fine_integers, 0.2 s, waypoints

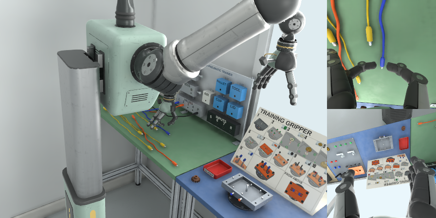R 478 -312 1337, 0 0 -100, 0 100 0, 126, tips 0 -75 145, 23 74 147, 0 74 147, -23 74 147. L 437 319 902, -7 -7 -99, 100 1 -7, 21, tips 0 20 129, 23 -100 132, 0 -18 130, -23 -103 129. Base. Camera -353 -964 1707, 47 78 -42, 87 -49 6
47829,-31156,133689,-13,-31397,13,12610,0,-7533,14508,2303,7366,14673,0,7366,14673,-2303,7365,14673,43720,31910,90189,-22054,-22278,1584,2055,0,1985,12871,2303,-10002,13151,0,-1840,13049,-2303,-10288,12887,0,0,0

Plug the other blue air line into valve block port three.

47858,-31168,133669,-11,-31386,7,12610,0,-7528,14510,2303,7361,14675,0,7360,14675,-2303,7360,14675,43720,31676,89157,-21908,-22422,1598,2027,0,2031,12859,2303,-10350,12809,0,-1893,13076,-2303,-10239,12923,10,-3,-1
